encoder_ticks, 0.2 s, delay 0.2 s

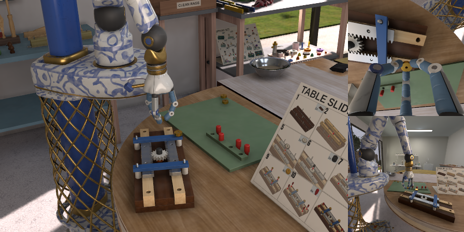R joints 60 31 30 134 -38 23 -100, 337 -175 865, 1 1 -100, -22 98 1, 18, tips 0 -16 146, 16 9 146, -14 9 146. Torso joints 570. Base. Camera 937 -1207 1426, -43 80 -42, 89 45 -4
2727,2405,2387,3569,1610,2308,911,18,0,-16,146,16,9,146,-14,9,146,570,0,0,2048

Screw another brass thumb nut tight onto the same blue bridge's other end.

2938,2460,2484,3496,1545,2394,493,3,0,-3,139,-3,-2,135,3,-1,136,570,0,0,2048
